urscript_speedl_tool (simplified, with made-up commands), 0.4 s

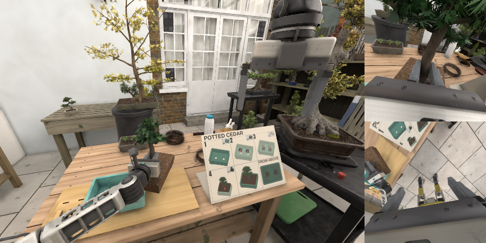R 188 84 279, 0 100 0, 93 0 -37, 110. L -130 374 505, 11 14 98, 99 -4 -10, 23. Base. Camera 569, 0 39 92, 100 0 0

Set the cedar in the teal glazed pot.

right: speedl(in_tool([0.000, 0.000, 0.000, 0.00, 0.00, 0.00]), a=5)
right: rq_move(0)
left: speedl(in_tool([-0.003, -0.095, -0.033, -0.70, -0.02, 0.11]), a=5)
left: rq_move(254)
set_base([0.000, 0.000, 0.000])
